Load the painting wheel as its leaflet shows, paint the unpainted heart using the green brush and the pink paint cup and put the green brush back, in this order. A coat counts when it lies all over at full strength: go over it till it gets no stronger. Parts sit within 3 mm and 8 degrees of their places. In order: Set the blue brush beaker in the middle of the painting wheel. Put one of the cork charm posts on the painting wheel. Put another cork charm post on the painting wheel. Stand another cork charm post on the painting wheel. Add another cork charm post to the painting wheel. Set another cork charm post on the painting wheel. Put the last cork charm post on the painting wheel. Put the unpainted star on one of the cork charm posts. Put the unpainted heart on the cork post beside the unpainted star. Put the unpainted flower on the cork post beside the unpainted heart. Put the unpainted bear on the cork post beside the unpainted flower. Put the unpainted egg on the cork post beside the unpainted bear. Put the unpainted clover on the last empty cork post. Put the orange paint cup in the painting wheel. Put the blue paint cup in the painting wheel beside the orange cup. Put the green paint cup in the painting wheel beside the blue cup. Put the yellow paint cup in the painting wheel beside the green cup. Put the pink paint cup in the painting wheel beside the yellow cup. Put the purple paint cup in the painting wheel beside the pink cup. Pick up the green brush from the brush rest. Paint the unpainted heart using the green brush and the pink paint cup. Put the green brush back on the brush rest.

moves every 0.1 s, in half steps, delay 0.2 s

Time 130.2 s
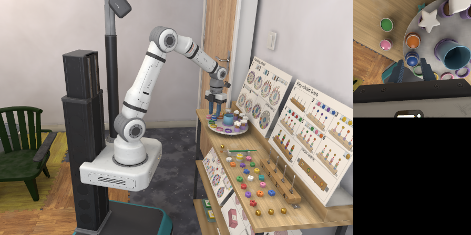C524 R555645596500600500571499429036e479541546

R519518588
R517526577
R512532553
R505526527
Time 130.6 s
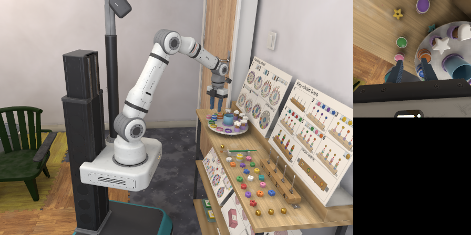C524 R558644610500600499571499429040e484545554

R500512510
hold
hold
hold
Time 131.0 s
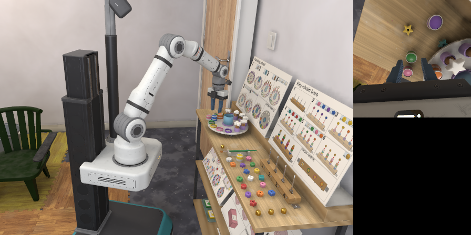C524 R560649618500600499571499429040e488549560

R496514497
R496530497
R496544497
R498544500500500500484
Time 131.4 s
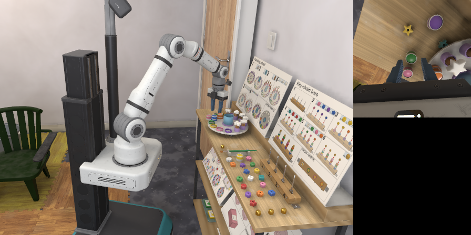C524 R560651618500600500571499429040e488549560

R498532500
R496516499
hold
R496502497
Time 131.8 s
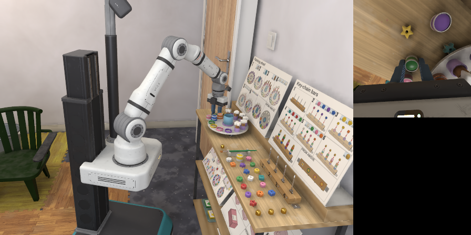C524 R561658618500600500571500429028e491552562

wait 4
R496490499
R496474497
R496448491
R492430480
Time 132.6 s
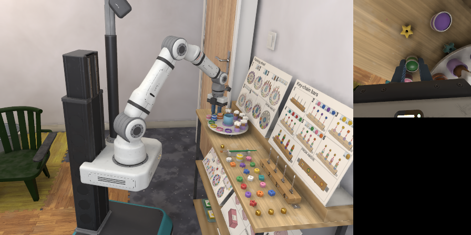C524 R560658618500600500571500429027e491552562

R483426456
R476434430
R470458408
R468482397
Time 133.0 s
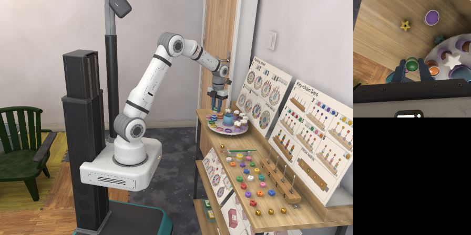C524 R559646614500600500571499429027e485547556

R468496399
R470498408
R477500434
R487500463
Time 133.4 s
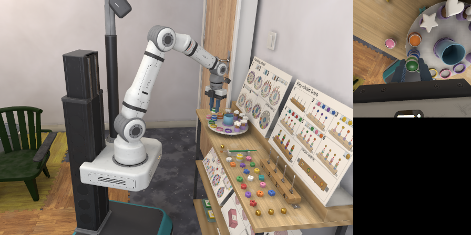C524 R554640594500600500571500429027e476539544

R493500484
R495500495
hold
hold
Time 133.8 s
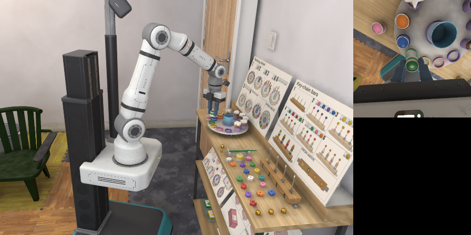C524 R551640585500600500571500429027e471537539

hold
hold
R498512500
R496524501
R496536501
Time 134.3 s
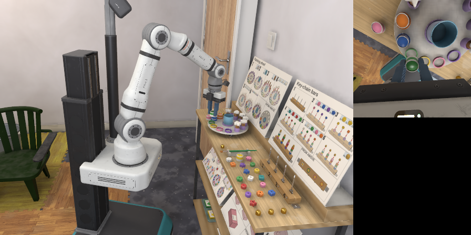C524 R551640585500600499571499429027e472537539

R496538499
R496534497
R498522500
R498514500
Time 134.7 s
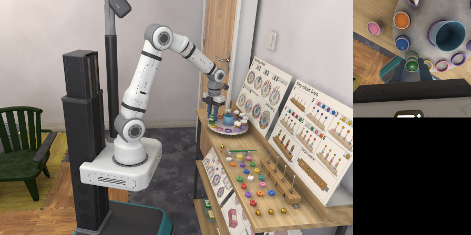C524 R550646585500600499571499429027e474538541

R496510499500500498500
R496508497
hold
hold
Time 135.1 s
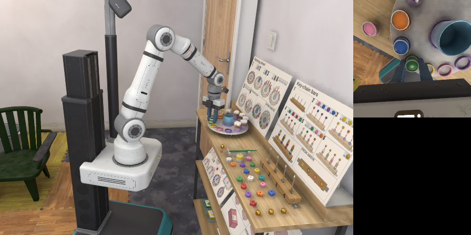C524 R551650585501600499571499429027e476539542

R496502497500500500509
hold
hold
hold
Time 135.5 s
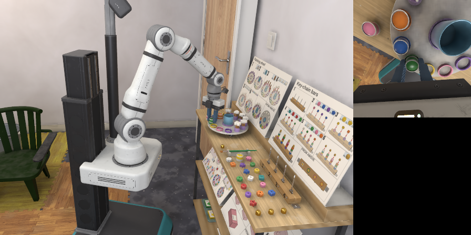C524 R551650585501600500571499429029e476539542

R496492499
R496478499
R499464496
R501460486
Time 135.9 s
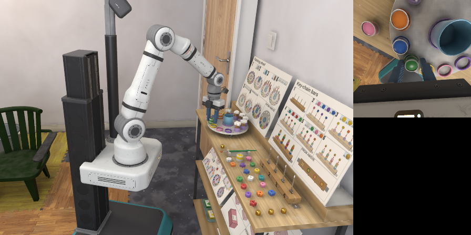C524 R551650585501600500571499429036e476539542

R508470463500500500504
R516486432
R521496408
R525500399
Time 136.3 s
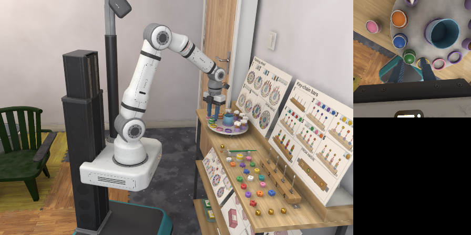C524 R551643582501600500571499429039e472537539

R525500397
R526500395
R526500395
R526500395
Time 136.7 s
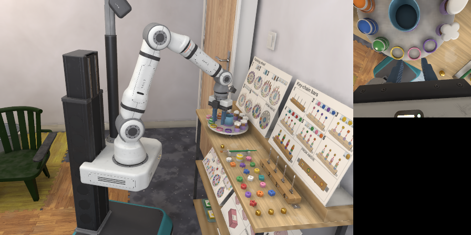C524 R557643563501600500571499429040e472537533

R526500395
R526500395500500500500
R526500395
R528502395
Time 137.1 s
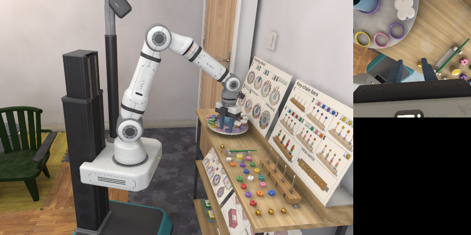C524 R562643542501600500571499429040e474537528

R525506397
R525514399
R520524412500500498500
R515534438
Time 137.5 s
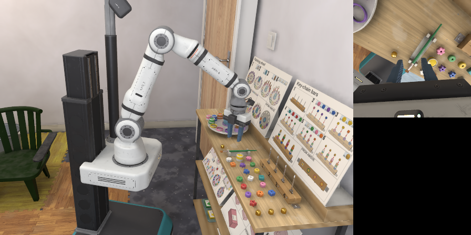C524 R568643521500600500571500429040e479538522

R507530465
hold
R497504495
hold
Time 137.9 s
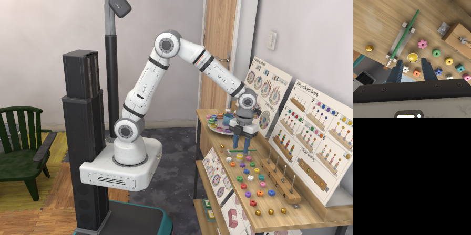C524 R572649507501600500571500429040e486541517

hold
hold
R498514498
R498530498
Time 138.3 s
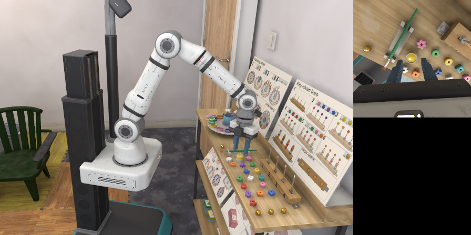C524 R572649507501600500571499429040e486541517

R498544498
R498546498500500500485
R498532498
R496516497
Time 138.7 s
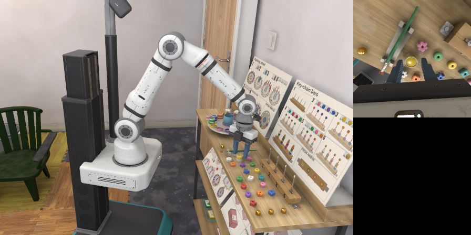C524 R572655507501600500571499429040e488542517

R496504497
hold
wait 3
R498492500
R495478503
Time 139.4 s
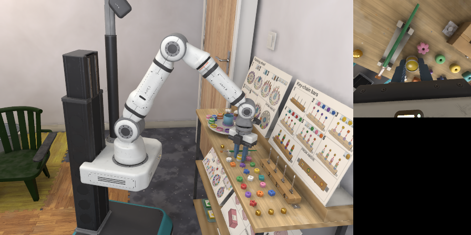C524 R572658507501600500571499429027e491544516

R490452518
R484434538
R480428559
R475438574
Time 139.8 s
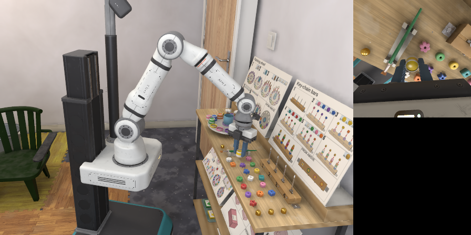C524 R571652510501600500570499429027e488542518

R470458588
R468478596
R467492599
R467496599
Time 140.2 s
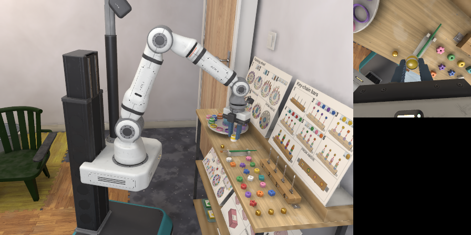C524 R566641526501600499570499429027e477538523

R465500599
R467500599
R467502601
R467500599
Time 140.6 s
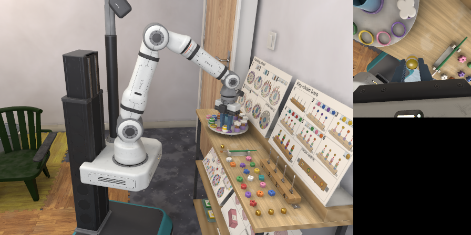C524 R560640547501600499570499429027e472536528

R469500594
R473498584
R480500559
R487500534
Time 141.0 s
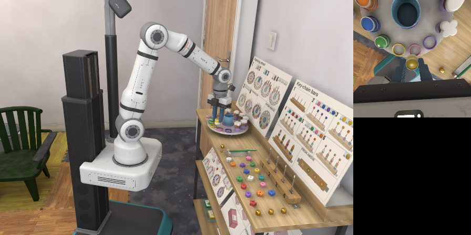C524 R554640567501600499570499429027e470536533

hold
hold
hold
R496512499
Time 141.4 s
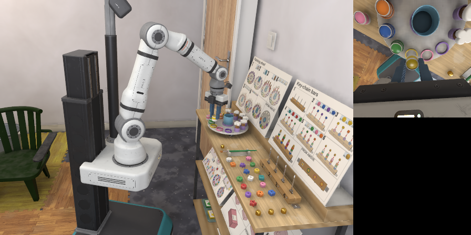C524 R552640574501600500570499429027e469536535

R496524501
R496530501
R496526499
R496516497
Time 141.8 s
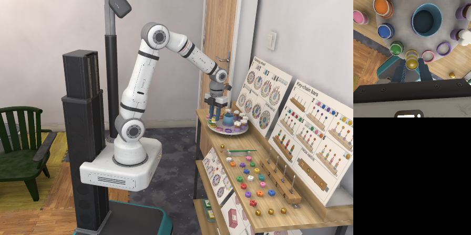C524 R552643574501600500570499429027e470536536

hold
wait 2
R498502500
R498506500
R496508499
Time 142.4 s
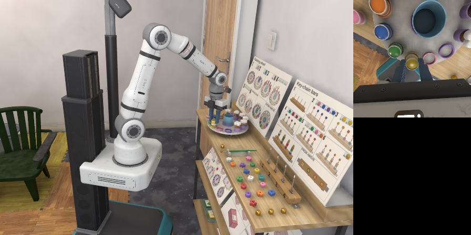C524 R552646574501600500570499429027e472537537

R496510497
R496508497
R498508498
hold
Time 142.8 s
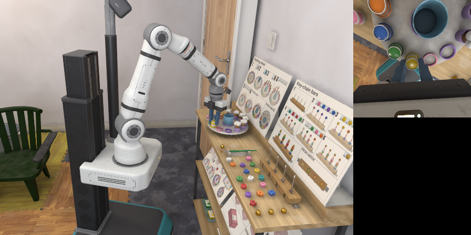C524 R552648574501600500571499429027e473537537

hold
R496502499
hold
hold
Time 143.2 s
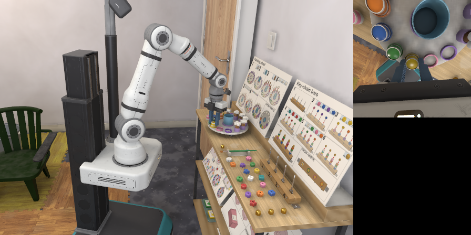C524 R552649574501600500570499429027e474537537

hold
hold
hold
R498502498500500500509
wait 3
R496498499
R496484501
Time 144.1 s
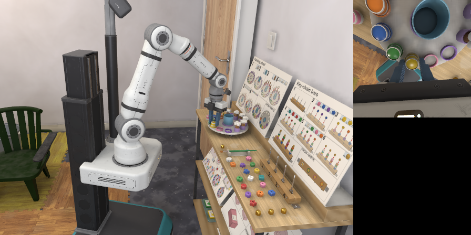C524 R552649574501600500571500429036e474537537

R497468505500504500504
R497466524500514500500
R495476544500528500500
R494490560500536502500
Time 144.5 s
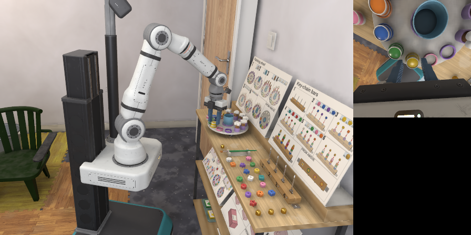C524 R552646575501600500570499428040e472537537

R493496566500540500500
R494500568500540500500
R494500568500540500500
R495500566500540500500
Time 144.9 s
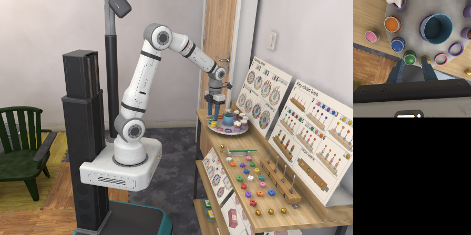C524 R551643586500600500552499414040e473538541

R495500566500542500500
R495506566500542498500
R495514566500540498500
R493526554502532500500
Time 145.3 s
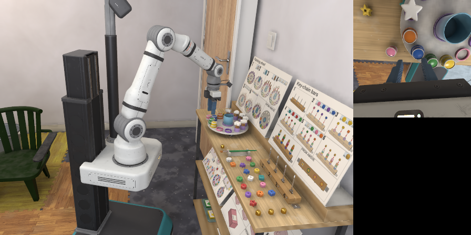C524 R551643600500600499525499403040e476540547

R495536536502522500500
R496528518500512500500
R497512505
hold
